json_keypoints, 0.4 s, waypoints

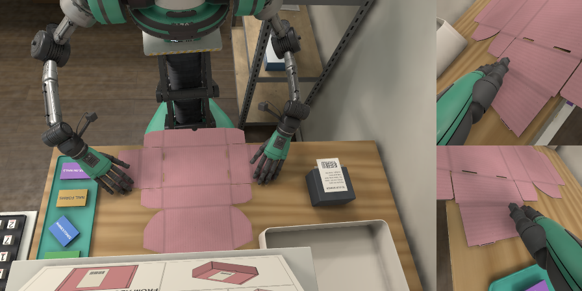R 431 -297 774, -12 5 -99, 72 69 -5, 30, tips 56 104 74, 27 143 96, 4 154 101, -18 144 97, -39 121 88. L 451 247 775, -11 -8 -99, -87 48 6, 29, tips 55 -104 74, 27 -141 100, 4 -154 101, -17 -145 97, -39 -120 88. Base. Camera 816 -26 1696, -42 11 -90, 15 99 5
{"right": {"points": [444.9, -302.8, 893.0, 412.9, -314.5, 775.2, 449.0, -279.7, 772.6], "thumb": [55.6, 103.6, 74.3], "index": [26.7, 143.5, 96.4], "middle": [3.9, 154.0, 100.9], "ring": [-17.7, 144.5, 97.3], "little": [-39.5, 120.6, 88.2]}, "left": {"points": [464.2, 255.8, 894.0, 429.9, 258.7, 776.5, 472.7, 234.9, 773.7], "thumb": [55.5, -103.8, 74.1], "index": [26.6, -141.5, 99.6], "middle": [4.2, -154.3, 100.9], "ring": [-17.3, -145.2, 97.0], "little": [-39.2, -120.4, 88.4]}, "base": [0.0, 0.0, 0.000]}

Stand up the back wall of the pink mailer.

{"right": {"points": [417.4, -310.1, 890.2, 384.8, -327.0, 773.6, 409.2, -287.4, 770.3], "thumb": [56.1, 103.6, 74.3], "index": [26.8, 144.0, 96.2], "middle": [5.0, 147.1, 108.3], "ring": [-17.7, 143.9, 97.9], "little": [-40.2, 122.9, 85.1]}, "left": {"points": [420.9, 270.6, 892.4, 383.8, 272.8, 775.9, 423.4, 247.6, 772.3], "thumb": [55.8, -103.6, 74.1], "index": [27.3, -144.7, 95.3], "middle": [4.8, -149.6, 106.5], "ring": [-17.3, -145.0, 97.2], "little": [-40.3, -122.9, 85.0]}}
